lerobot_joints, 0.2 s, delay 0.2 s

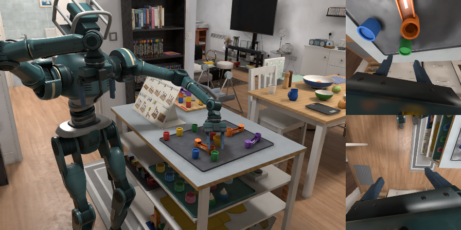R joints 130 39 -106 93 -59 98 -128, 443 -187 431, 0 0 -100, 0 100 0, 110. L joints 64 55 -79 69 98 -50 -36, 586 357 84, 36 -33 -87, 66 75 0, 56. Torso joints 474. Base. Camera 1341 -721 779, -65 66 -38, 71 70 1
{"right_j1.pos": 129.9, "right_j2.pos": 39.1, "right_j3.pos": -106.3, "right_j4.pos": 93.5, "right_j5.pos": -59.2, "right_j6.pos": 98.1, "right_j7.pos": -127.9, "right_grip.pos": 100, "left_j1.pos": 63.7, "left_j2.pos": 55.3, "left_j3.pos": -78.6, "left_j4.pos": 68.8, "left_j5.pos": 97.6, "left_j6.pos": -50.1, "left_j7.pos": -36.5, "left_grip.pos": 51, "t1.pos": 473.8, "forward.pos": 0.0, "left.pos": 0.0, "turn_left.pos": 0.0}

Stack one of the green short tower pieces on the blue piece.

{"right_j1.pos": 129.8, "right_j2.pos": 39.1, "right_j3.pos": -106.3, "right_j4.pos": 93.4, "right_j5.pos": -59.2, "right_j6.pos": 98.1, "right_j7.pos": -127.9, "right_grip.pos": 100, "left_j1.pos": 63.6, "left_j2.pos": 54.6, "left_j3.pos": -80.9, "left_j4.pos": 67.2, "left_j5.pos": 99.4, "left_j6.pos": -48.0, "left_j7.pos": -38.1, "left_grip.pos": 51, "t1.pos": 473.7, "forward.pos": 0.0, "left.pos": 0.0, "turn_left.pos": 0.0}
